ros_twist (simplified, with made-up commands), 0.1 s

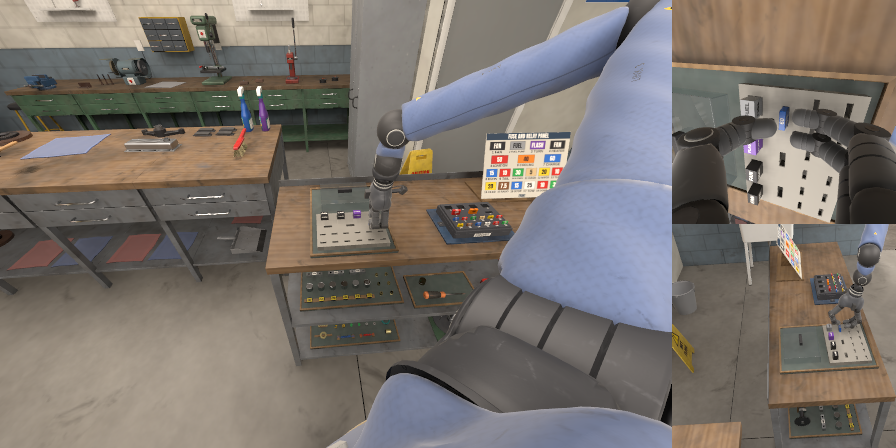R 580 -580 57, 22 -14 -97, -81 52 -26, 16, tips 0 -20 159, 15 18 160, -15 18 160. Base. Head -37 40. Camera 121 -60 611, 61 -46 -65, -61 -80 0

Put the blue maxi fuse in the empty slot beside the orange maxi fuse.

twist: {linear: {x: 0.011, y: -0.005, z: -0.031}, angular: {x: 0.00, y: 0.00, z: 0.00}}
gripper: {position: 0.016}
thumb: {thumb_x: 0.000, thumb_y: 0.000, thumb_z: 0.000}
index: {index_x: 0.000, index_y: 0.000, index_z: 0.000}
middle: {middle_x: 0.000, middle_y: 0.000, middle_z: 0.000}
cmd_vel: {linear: {x: 0.000, y: 0.000}, angular: {z: 0.00}}
head: {pan: 0.00, tilt: 0.00}
